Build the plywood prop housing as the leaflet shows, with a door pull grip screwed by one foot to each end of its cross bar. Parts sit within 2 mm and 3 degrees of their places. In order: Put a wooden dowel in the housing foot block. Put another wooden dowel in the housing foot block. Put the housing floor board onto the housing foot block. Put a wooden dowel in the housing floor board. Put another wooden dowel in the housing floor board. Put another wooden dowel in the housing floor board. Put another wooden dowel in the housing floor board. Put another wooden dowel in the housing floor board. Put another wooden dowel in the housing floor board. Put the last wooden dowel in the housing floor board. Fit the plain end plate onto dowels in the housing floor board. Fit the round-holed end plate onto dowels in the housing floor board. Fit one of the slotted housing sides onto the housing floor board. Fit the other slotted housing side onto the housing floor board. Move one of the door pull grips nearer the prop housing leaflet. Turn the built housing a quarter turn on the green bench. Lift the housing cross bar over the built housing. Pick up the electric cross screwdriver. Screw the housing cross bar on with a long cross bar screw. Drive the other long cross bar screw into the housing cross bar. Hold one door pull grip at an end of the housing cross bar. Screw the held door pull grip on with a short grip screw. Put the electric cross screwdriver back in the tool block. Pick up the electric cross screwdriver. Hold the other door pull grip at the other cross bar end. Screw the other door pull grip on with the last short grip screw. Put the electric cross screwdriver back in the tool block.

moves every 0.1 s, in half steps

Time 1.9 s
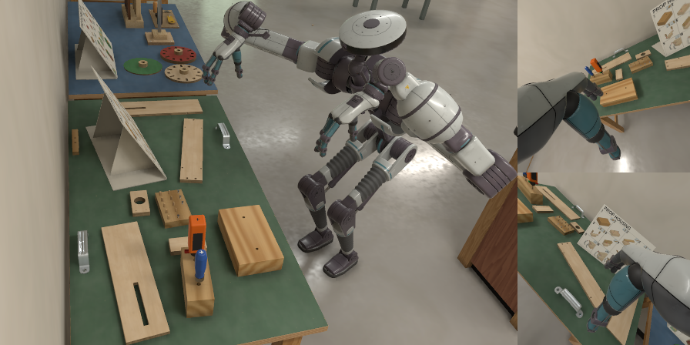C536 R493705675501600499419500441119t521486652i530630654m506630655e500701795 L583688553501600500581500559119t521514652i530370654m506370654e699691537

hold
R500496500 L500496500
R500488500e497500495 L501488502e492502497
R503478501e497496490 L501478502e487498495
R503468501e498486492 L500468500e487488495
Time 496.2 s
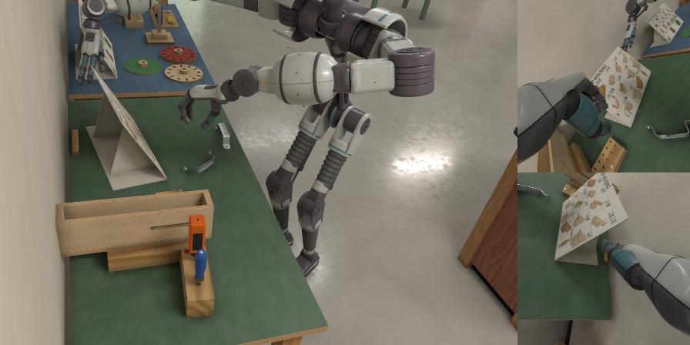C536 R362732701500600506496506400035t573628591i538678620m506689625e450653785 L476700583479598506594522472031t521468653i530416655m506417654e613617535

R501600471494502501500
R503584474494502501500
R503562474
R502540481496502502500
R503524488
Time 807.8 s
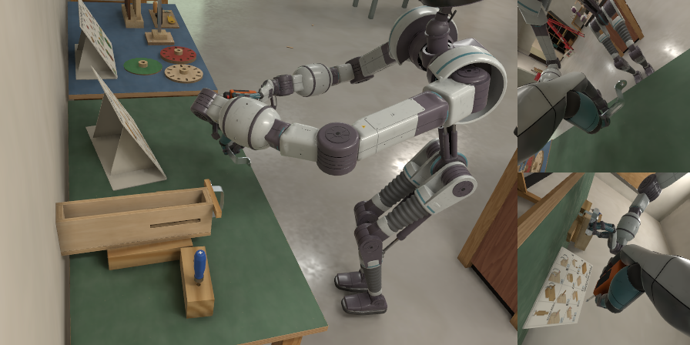C536 R506725673401503484515474405035t521532653i530588655m506588654e649723772 L507740600489597524410500457002t522454653i530432655m506431654e579676522

B480537529
B481536527
B482534525
B484531523
B486528521
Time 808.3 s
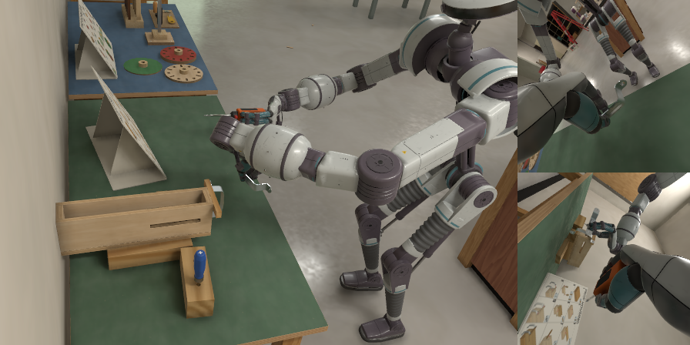C536 R515725638403503474524474406035t521532653i530588655m506588654e647723750 L522740565487596523414500449001t522454653i530432655m506431654e601676495

B487524519
B490520515
B492515512
B495510508
B497505504
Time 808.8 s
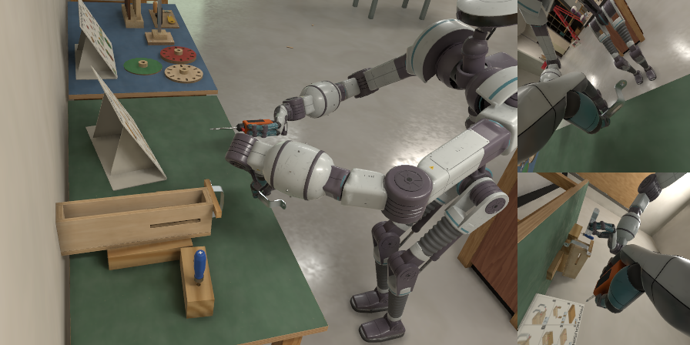C536 R521725619405503469529475408035t521532653i530588655m506588654e647723738 L532740547486596522417500444001t522454653i530432655m506431654e614676481

Rm500488497
hold
hold
Lt504476491m500508497
L501498497
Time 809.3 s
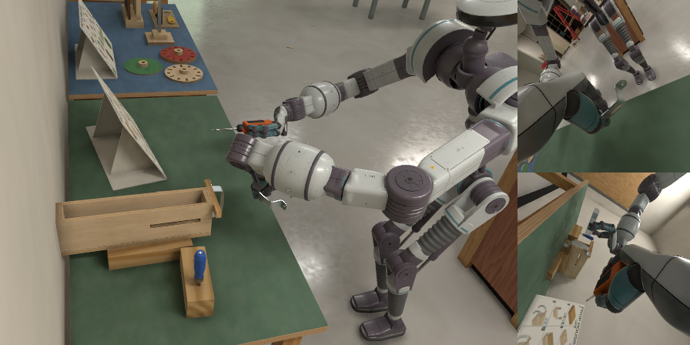C536 R521725620405503469529474408035t521532653i530588655m506588654e647723738 L532740548486597522417500444002t522454653i530432655m506431654e615676481

hold
hold
hold
L502488495503494496500
L503476488506488490500
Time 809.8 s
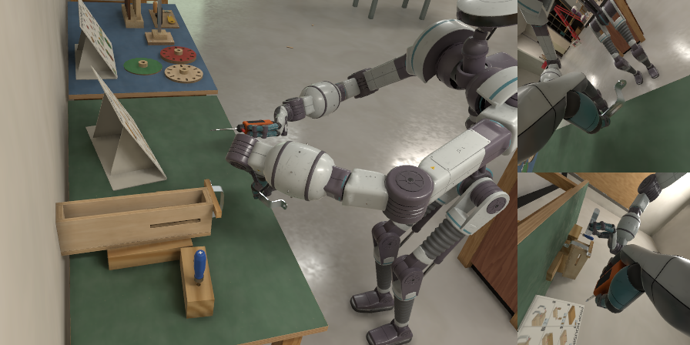C536 R521725619405503469529474408035t521532653i530588655m506588654e647723738 L532739547486597522418501443002t522454653i530432655m506431655e615675481

L503464479510480484500
L505460473513476481500
L505458473516474479500
L503460474516472479500
L503462474516472479500e517500481
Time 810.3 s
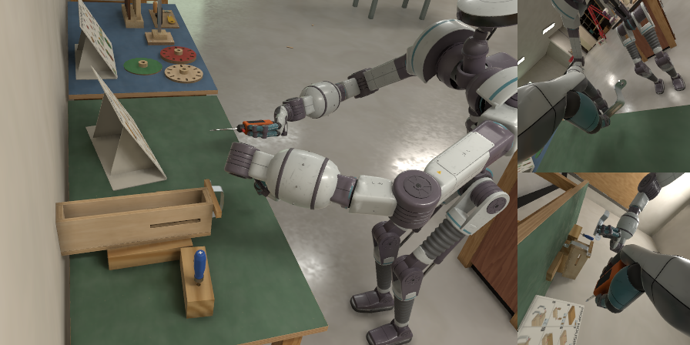C536 R521725619405503469529474408035t521532653i530588655m506588654e647723738 L533729541497595531433521429002t522454653i530432655m506431655e618676477

L503466474516472479500e516500479
L502470477516474477500
L500478478516474477500
L499480479516474477500
L498486481517474476500
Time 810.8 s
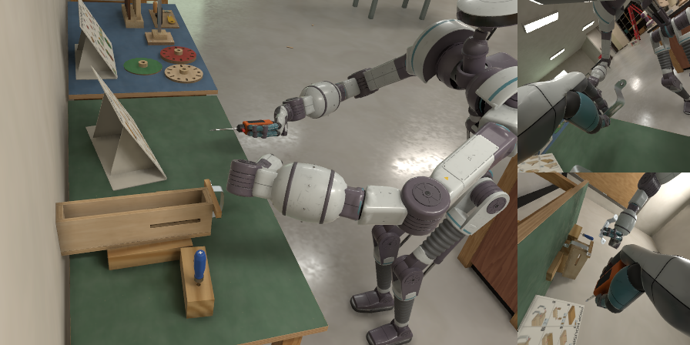C536 R521725619405503469529474408035t521532653i530588655m506588654e647723738 L534722536506590543456541420002t522454653i530432655m506432655e623677472

L498490483517474476500
L498494483516474479500
L498496486516474479500
L497498488516474477500
L497502490515474475500e525538492
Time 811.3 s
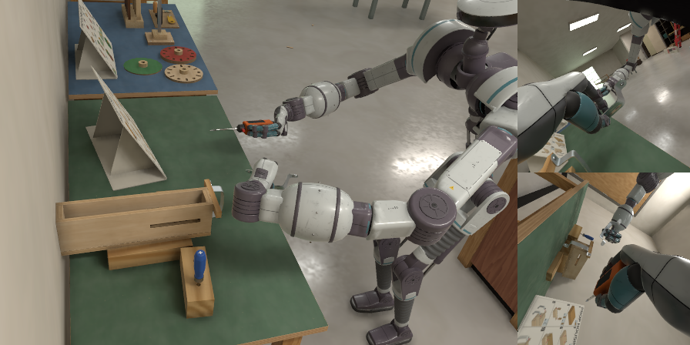C536 R521725619405503469529474408035t521532653i530588655m506588654e647723738 L533719533512580559488560421002t522454653i530432655m506432655e628683470

L498502492517474476500e531548494
L498506492517474476500e534554497
L498504492516474477500e534552497
L499504494515476475500e537552498
L500504496517476474500e539552499
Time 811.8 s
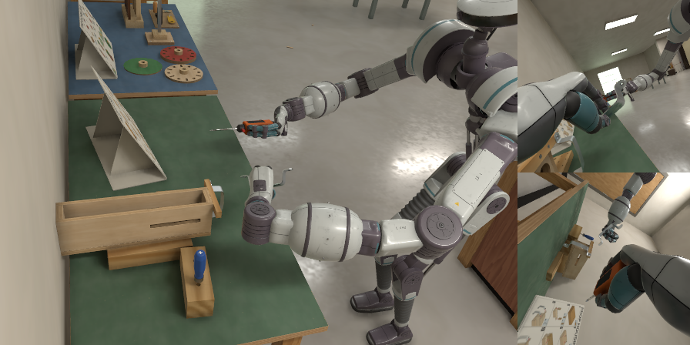C536 R521725619405503469529474408035t521532653i530588655m506588654e647723738 L533720531514568572520569430002t522454653i530432655m506432655e636696469

L502506495517474476500e544552499
L503506496516474477500e546550498
L504506494515476475500e547548497
L504508494517476474500
L505506491517474474500e550540494
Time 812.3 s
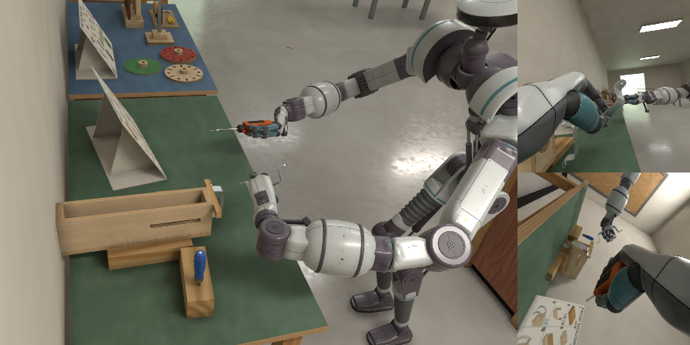C536 R521725619405504469529474408035t521532653i530588655m506588654e647723738 L533721530511555583550569448002t522454653i530432655m506432655e647708468

L504506489515474475500e552540497
L506510488514476473500e551536495
R503500496 L505514487514476473500e550534494
R508496480 L503516483514476473500e550534498
R519492457498500501500 L502520481512474474500
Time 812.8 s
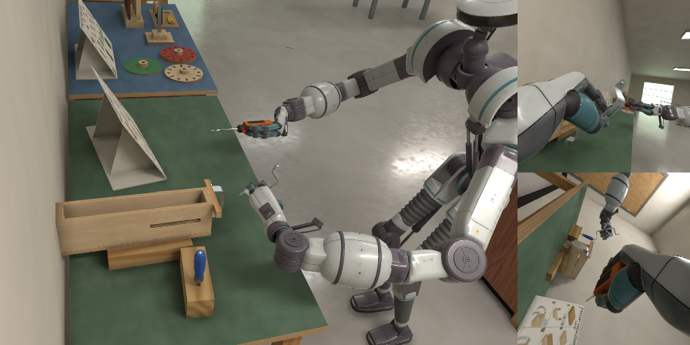C536 R521725618405503469529474408035t521532653i530588655m506588654e647724738 L533723527504542591575559469002t522454653i530432655m506432655e660716467

R530490432497500499500 L501524479512474474500
R539490415496500500500 L500528478514476473500
R543488404495500498500 L498534477514476473500
R544494403493500499500 L494540474512476474500
R544492403493498499500 L494542474509476473500
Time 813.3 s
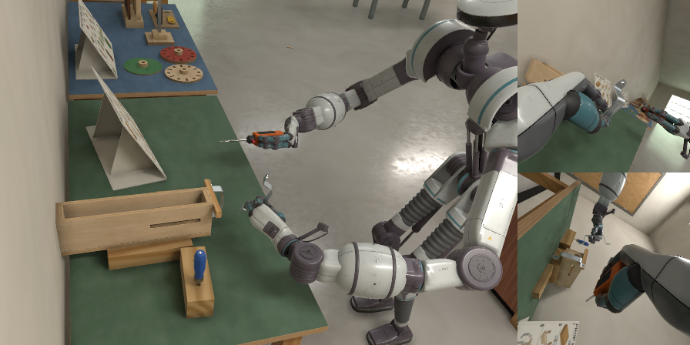C536 R531722597405502469529470409035t521532653i530588655m506588654e646734726 L532730522493532594591541493002t522454653i530432655m506432655e670719464

R546498402492498497500 L492544475509474473500e535514499
R544494401492500497500 L490544474509474473500
R545502401492500497500 L489546477511474472500
R545500401492500497500 L486538476509474473500
R546502402491500495500 L487536482509476472500
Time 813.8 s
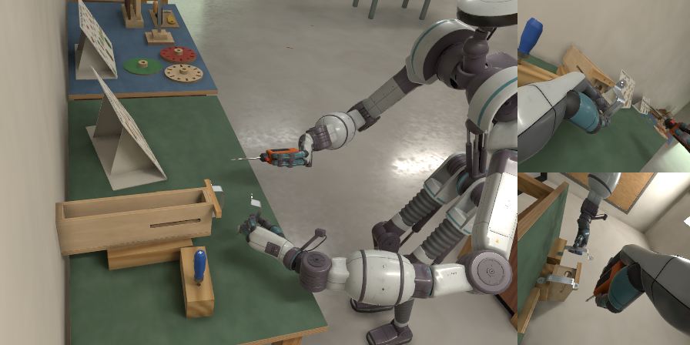C536 R542722571405502469528463411035t521532653i530588655m506588654e648748705 L528741515479527594597517517002t522454653i530432655m506432655e677720462

R544502403491500495500 L486524485508476474500
R544504401490498498500 L481516489507478477500
R541506400490498498500 L470506488
R541508400491500495500 L457500485500496496500
R537512402491500495500 L461500488
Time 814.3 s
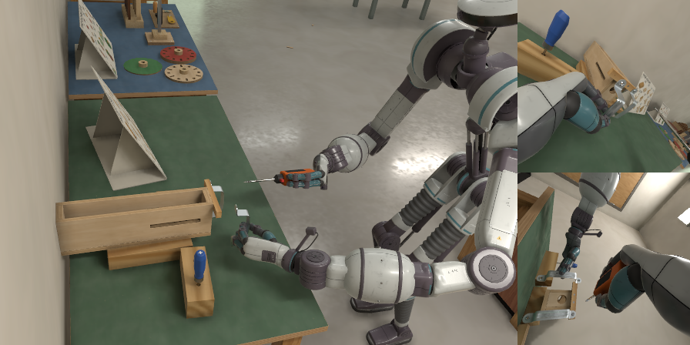C536 R553724545405502469527455415035t521532653i530588655m506588654e657760678 L521745511471526592595500530002t522454653i530432655m506432655e674716460

R534512404492500497500 L474500492
R528512420494500496500 L487500495
R523508438496500497500 L495498498
R514506460
R507504477499500498500
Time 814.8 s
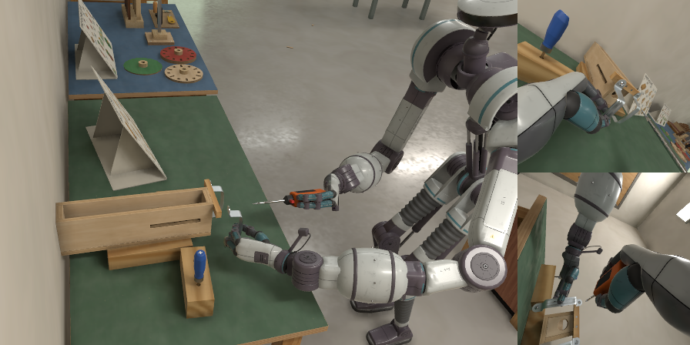C536 R559726526405502469526451417035t521532653i530588655m506588654e667764656 L518745510471526592595500530002t522454653i530432655m506432655e670716461

R504502489
R502500495
hold
hold
hold
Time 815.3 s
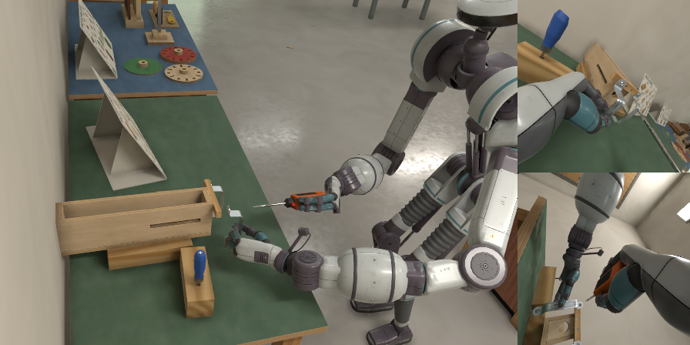C536 R560727525405503469525450417035t521532653i530588655m506588654e668764654 L517745510471526592595500530002t522454653i530432655m506432655e670716461

R488498521
R474498543
R460496568499500498500
R452494581
R447496588
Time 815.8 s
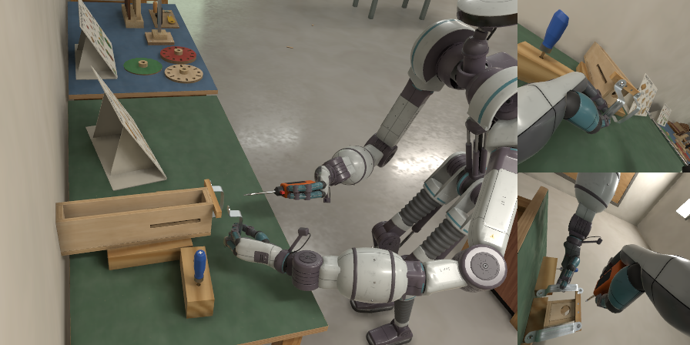C536 R553727537405503469525450417035t521532653i530588655m506588654e662763666 L517745510471526592595500530002t522454653i530432655m506432655e670716461

R446498586501500497500
R442496577
R436496566
R435500540
R434498516
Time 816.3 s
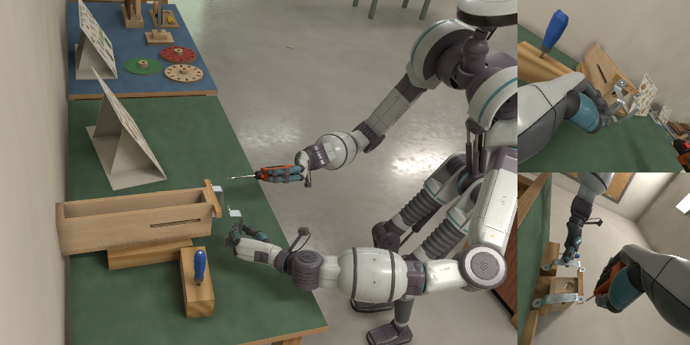C536 R535726555405504469525450417035t521532653i530588655m506588654e650757682 L517745510471526592595500530002t522454653i530432655m506432655e670716461

R437500497
R440500491
R447500488
R452500488 L500498500
R455500486t504537486
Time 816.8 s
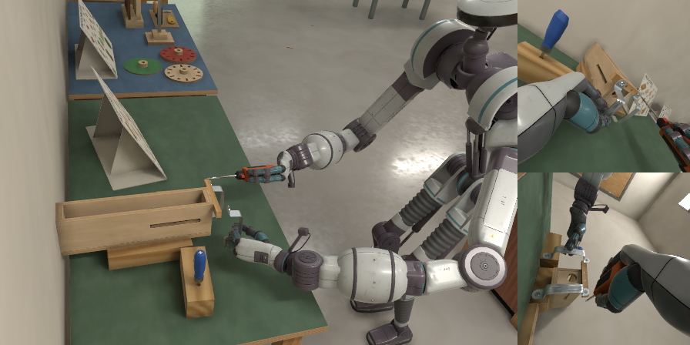C536 R521727552405504469525450417035t521532653i530588655m506588654e639754678 L517745510471526592595500530002t522454653i530432655m506432655e670716461

R460498486
R470498483
R482498482
R496498482
R501500484
